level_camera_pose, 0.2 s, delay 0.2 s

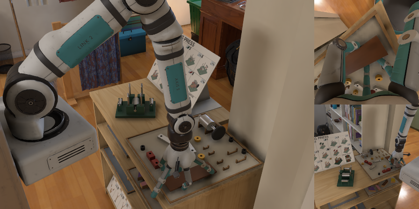R 68 818 772, 0 100 0, -46 0 89, 62, tips 0 -40 147, 113 -37 129, 22 31 147, -22 31 147, -113 -36 129. Base. Camera 842, 0 55 83, 100 1 0
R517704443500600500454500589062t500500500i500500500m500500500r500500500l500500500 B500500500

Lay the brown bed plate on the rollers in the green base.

R517704443500600500454500589044t500518493i489504509m492487495r509487495l509503508
